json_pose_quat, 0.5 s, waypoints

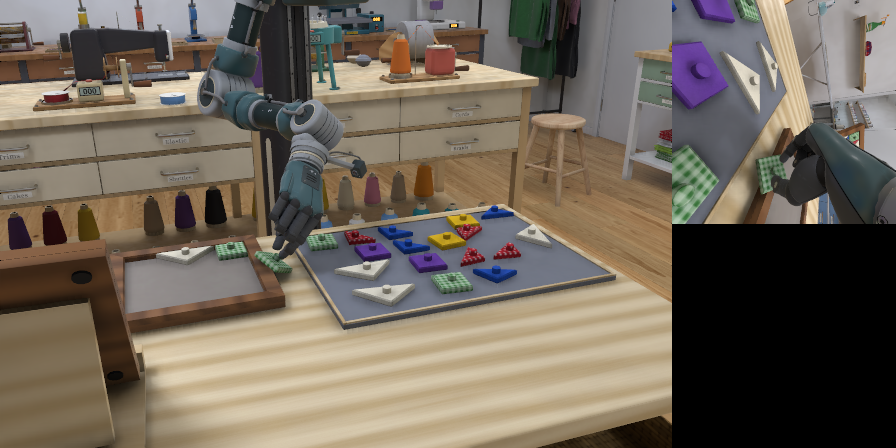R 336 -458 48, -28 -50 -82, 86 -51 1, 11, tips 15 28 124, 15 65 125, 6 44 74, -10 41 66, -21 39 60. Base. Camera 1032 -1111 458, -62 70 -36, 76 66 -2
{"arm": {"position": [0.336, -0.458, 0.048], "rotation": [0.153, 0.830, 0.473, -0.254], "gripper": 0.011, "thumb": [0.015, 0.028, 0.124], "index": [0.015, 0.065, 0.125], "middle": [0.006, 0.044, 0.074], "ring": [-0.010, 0.041, 0.066], "little": [-0.021, 0.039, 0.060]}, "base": [0.000, 0.000, 0.000]}

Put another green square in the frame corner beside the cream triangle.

{"arm": {"position": [0.333, -0.463, 0.041], "gripper": 0.012}}
